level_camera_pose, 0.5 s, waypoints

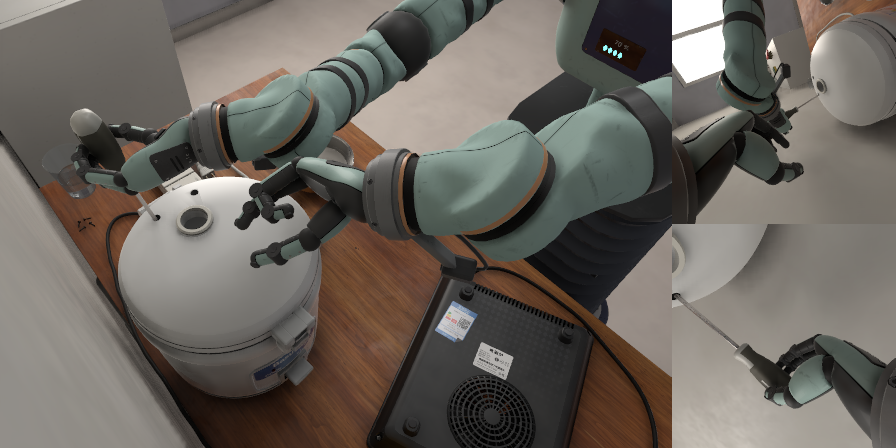R -240 382 382, -84 11 53, -52 11 -85, 23, tips 12 20 105, 20 55 105, 5 56 105. L -65 352 246, -81 47 -36, 41 0 -91, 15, tips 13 -20 104, 13 -59 105, 5 -37 62. Camera 778, 1 80 59, 100 -1 0
R440596346416511553448511415023t500500500i500500500m500500500 L484588312419547464541500409015t500500500i500500500m500500500

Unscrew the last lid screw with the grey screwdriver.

R440597346417511555446511417008t503518495i499491497m500493498
